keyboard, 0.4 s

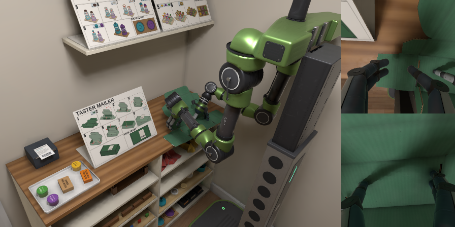R 242 969 1346, 0 100 2, 74 -1 68, 126, tips 0 -75 145, 12 74 147, -12 74 146. L 81 914 1225, -15 98 15, 74 1 67, 40, tips 0 29 146, 12 -28 146, -12 -28 147. Base. Camera 1845, 4 56 83, 100 -6 0

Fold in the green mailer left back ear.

R> x9 middle 0 -1 0 L> a47 f10 w43 k3 l3
